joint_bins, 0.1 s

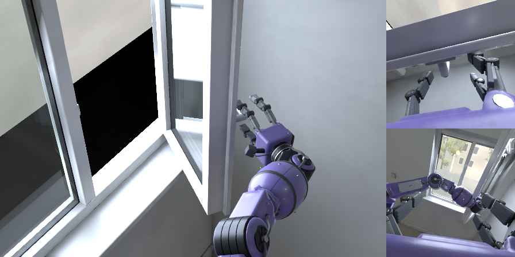R joints 19 81 64 132 -51 61 11, 251 -190 1587, 56 82 -7, 83 -56 6, 128. L joints 127 19 -123 60 45 -65 22, 822 -24 1434, 95 32 0, 0 -1 100, 90. Torso joints 552. Camera -276 320 2445, 72 -13 -68, -18 -98 -1

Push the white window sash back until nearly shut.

128 128 128 128 128 128 128 255 129 136 127 137 124 125 132 179 128
